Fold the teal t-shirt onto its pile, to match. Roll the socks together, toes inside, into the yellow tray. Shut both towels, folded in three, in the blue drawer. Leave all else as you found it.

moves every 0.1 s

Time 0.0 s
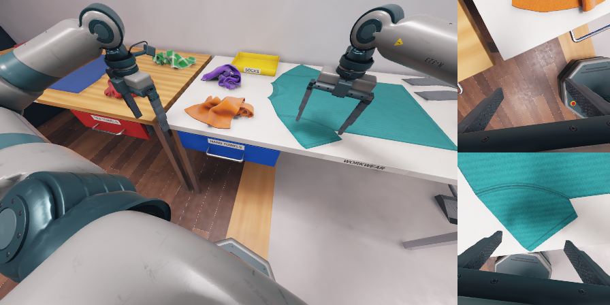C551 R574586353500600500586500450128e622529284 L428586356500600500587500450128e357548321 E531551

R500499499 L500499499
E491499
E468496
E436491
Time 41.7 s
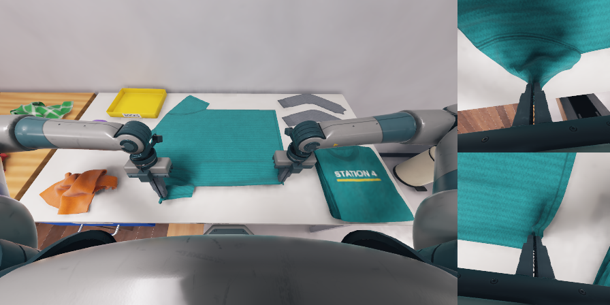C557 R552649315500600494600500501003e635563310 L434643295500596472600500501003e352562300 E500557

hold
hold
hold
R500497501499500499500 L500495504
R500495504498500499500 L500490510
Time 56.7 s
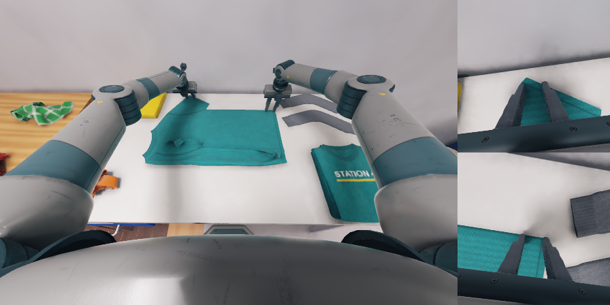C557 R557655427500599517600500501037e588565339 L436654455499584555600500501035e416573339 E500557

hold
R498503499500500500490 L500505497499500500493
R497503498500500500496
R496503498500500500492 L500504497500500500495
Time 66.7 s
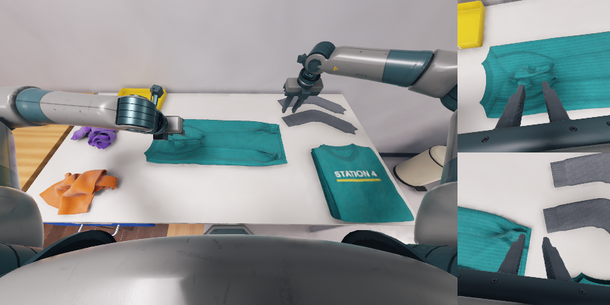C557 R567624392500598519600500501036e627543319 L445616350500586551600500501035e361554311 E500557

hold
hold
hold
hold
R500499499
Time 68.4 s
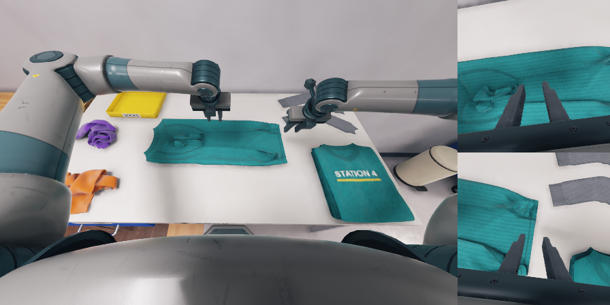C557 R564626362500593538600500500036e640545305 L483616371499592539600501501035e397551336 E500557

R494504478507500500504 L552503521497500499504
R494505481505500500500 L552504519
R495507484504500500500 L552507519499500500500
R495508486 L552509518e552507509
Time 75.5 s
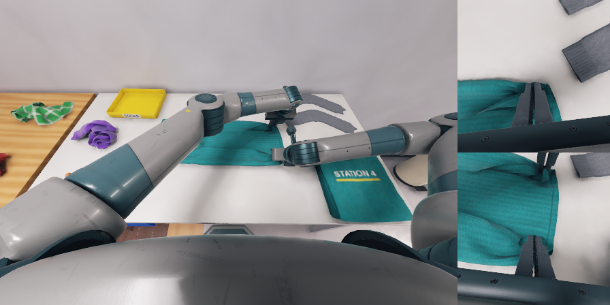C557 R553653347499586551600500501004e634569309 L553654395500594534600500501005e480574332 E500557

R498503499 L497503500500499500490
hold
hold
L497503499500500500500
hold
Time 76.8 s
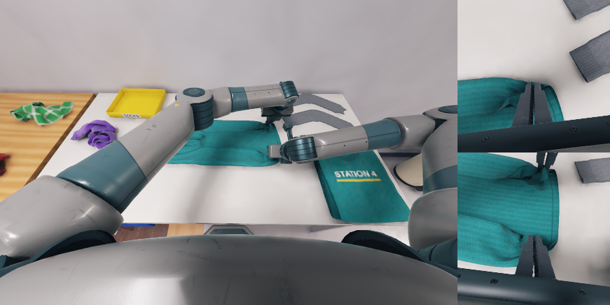C557 R548647347499587550600500501004e630567313 L548648394500594534600500501004e471572335 E500557

R477471499 L477470499
R477471500499501500500 L478471499499501501500
R481476500 L480475499
R485480500 L484480499e486487506
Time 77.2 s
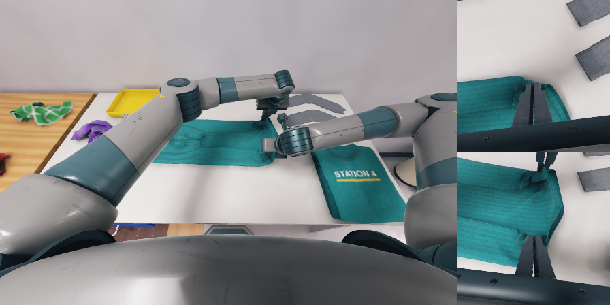C557 R541638347500587549600500500004e624563320 L541639394500594534600500500004e462567339 E500557

R490488498 L489487499
hold
L498497498
hold
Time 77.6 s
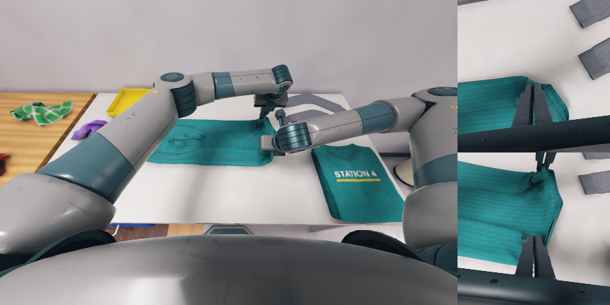C557 R539636347500587549600500500004e621562322 L538636394499594533600500500004e460565340 E500557

hold
hold
R499499499
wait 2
R494494499 L494494499
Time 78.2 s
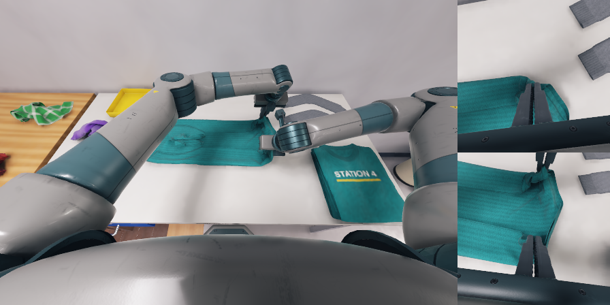C557 R539636347500587549600500500004e621562322 L538636394499594533600501500004e460565340 E500557

R488488500 L488488500
R480480500 L480480500
R473475500501499499500 L473474500
R469471500e469483523 L469471500501499500500
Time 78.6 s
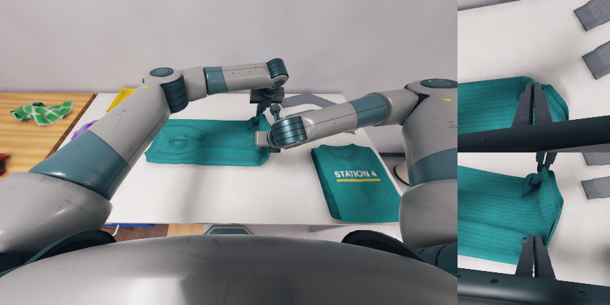C557 R533630347500587549600500501004e616560326 L532630394500594534600500500004e454562341 E500557

R467470499e465480524 L467470501
R466470499 L466471501
R466471499 L466471501500500500500
R465472499 L465472500e467484503
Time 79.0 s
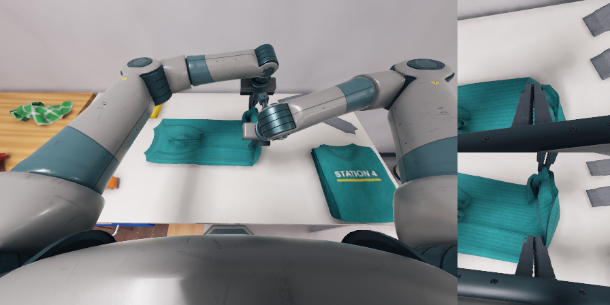C557 R522620347500587550600500501004e604553334 L522620395500594534600500501004e443557343 E500557

R465473499501500500500 L465473500e467483502
R464473500 L464473501
R463474499 L463474500
R462473500 L462472501
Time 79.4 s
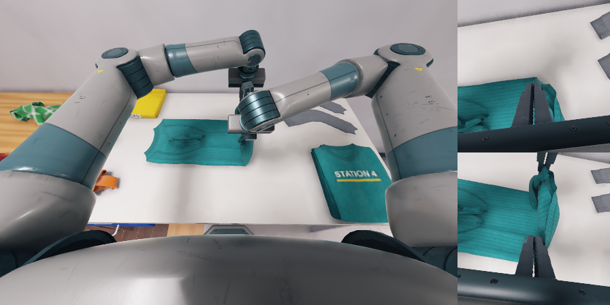C557 R511611347500586550600500501004e592548339 L510612395500594535600500501004e432552344 E500557

R462473500e459472511 L461472501
R461473499e459465509 L461473501
R461474499e460466507 L461474501
R461478499 L461478501
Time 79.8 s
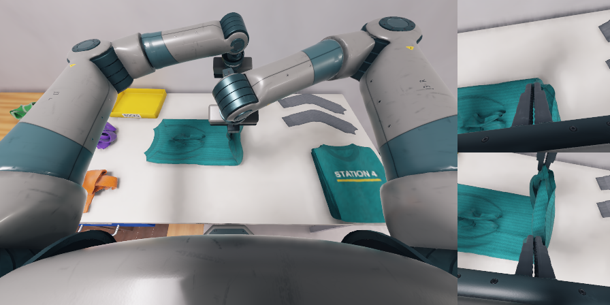C557 R498603347500586550600499501004e578538343 L498604396500594534600500501004e420548343 E500557

R461483499 L461483501
R462490500 L462490501
R462497500 L462497501
R463506500 L463506500e468504491
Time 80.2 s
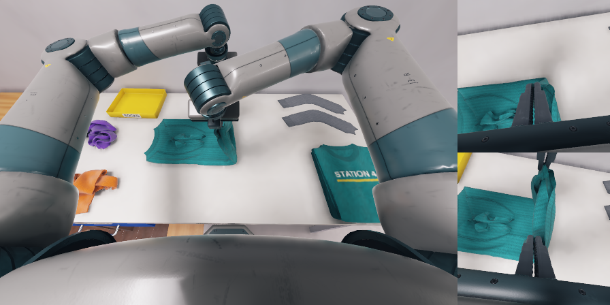C557 R486600347500586550600499501004e565534344 L485601397500594534600500501004e409546340 E500557

R463513499 L463513500e468507490
R463520499 L463520500
R463524499 L463524500
R464528499 L464528500
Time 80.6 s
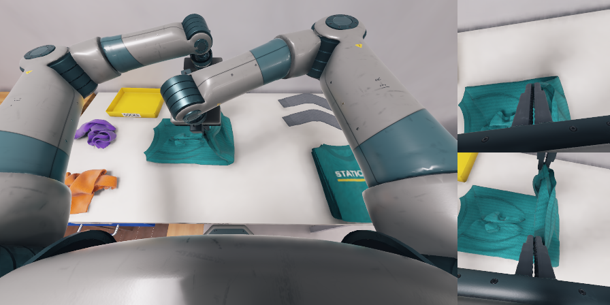C557 R473606347500586550600499501004e553537345 L473607397500594534600500501004e399548337 E500557

R465529499 L464530500
R466529499 L465529501
R466528499 L466528500
R467527499 L468527500
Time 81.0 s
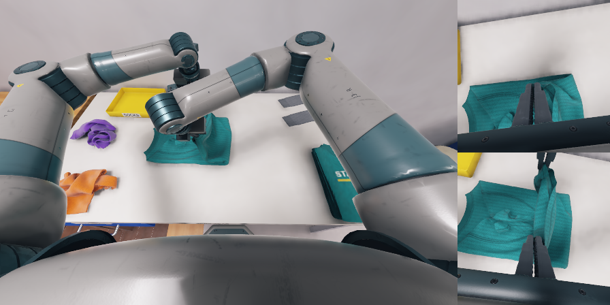C557 R462616348500586550600499501004e541544344 L461617397500594534600500501004e389554332 E500557

R468528499 L468527500e477513486
R469528499 L469528500e480512487
R469529499 L469528501
R470529499 L469529500
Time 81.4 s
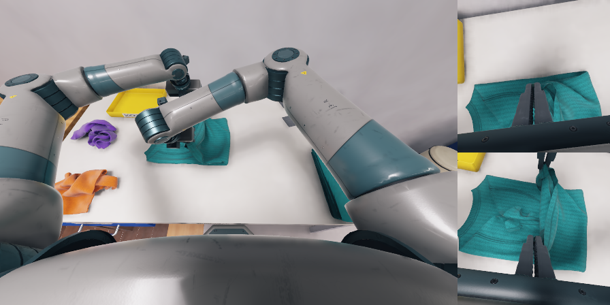C557 R451626348500586550600499501004e531551342 L451627398500594534600500501004e382559327 E500557

R469529499e474530490 L469528500
R469527499e475531489 L469528500
R468527499 L468527500
R468526499 L468527499
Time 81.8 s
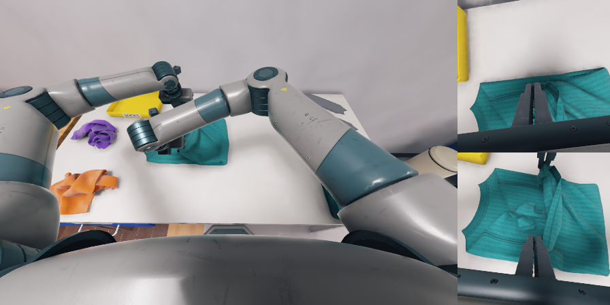C557 R441636348500586550600499501004e522560338 L441637398500594534600500501004e376564322 E500557

R468525499 L468525499501500500500
R472522499 L472522499
R478516499 L477516499
R487510499 L487510499
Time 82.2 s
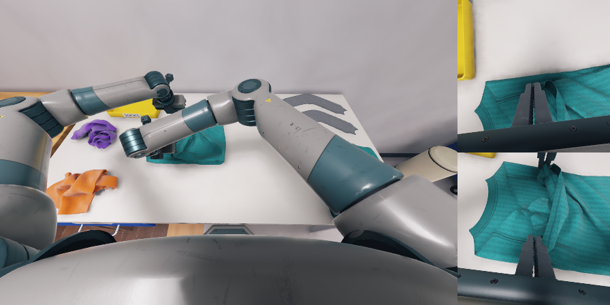C557 R432643348500586550600499501004e513565333 L432644398500594535600499501004e371567318 E500557

L494504499
hold
hold
hold
L500499499
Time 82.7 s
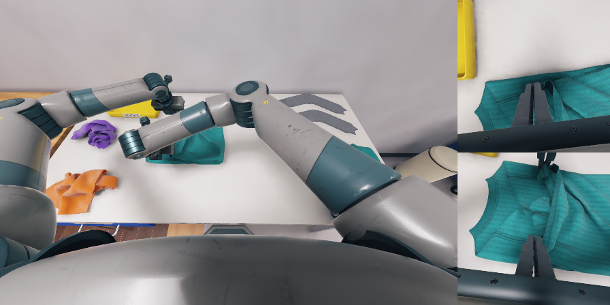C557 R431644348500586550600499501004e511566333 L431645398500594535600500501004e370568317 E500557

hold
R502499499 L501499499
L502499499
hold
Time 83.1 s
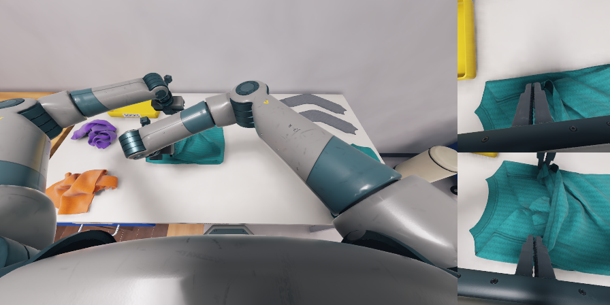C557 R431644348500586550600499501004e512566333 L431645398500594535600500501004e370568317 E500557

hold
hold
hold
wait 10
B500503500
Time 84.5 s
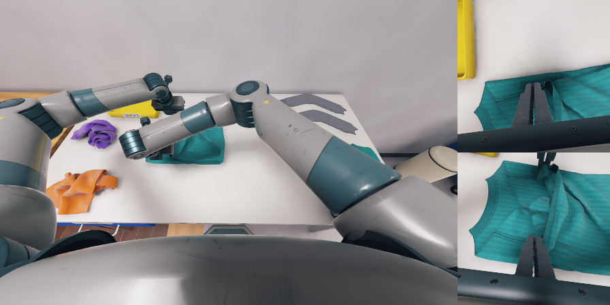C557 R431644348500586550600500501004e512566333 L431645398500594535600500501004e370568317 E500557

B500514500
B500526500
B500531500
B500525500
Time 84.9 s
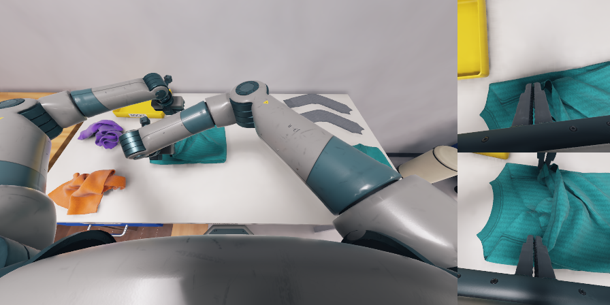C557 R431644348500586550600499501004e514566333 L431645398500594535600499501004e372568317 E500557

B500512500
hold
hold
hold
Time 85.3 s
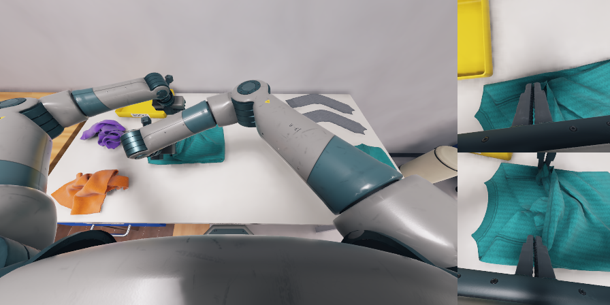C557 R432644348500586550600500501004e511566333 L431644398500594535600500501004e369568317 E500557

hold
hold
hold
hold
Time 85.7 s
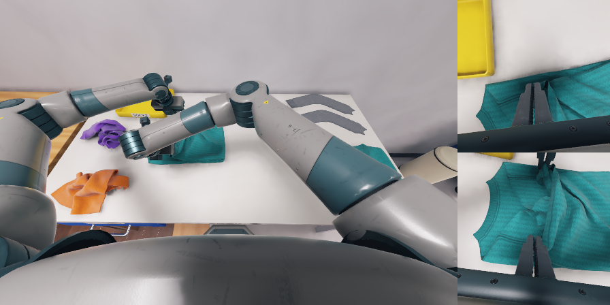C557 R432644348500586550600499501004e512566333 L431645398500594535600499501004e370568317 E500557

hold
hold
hold
hold
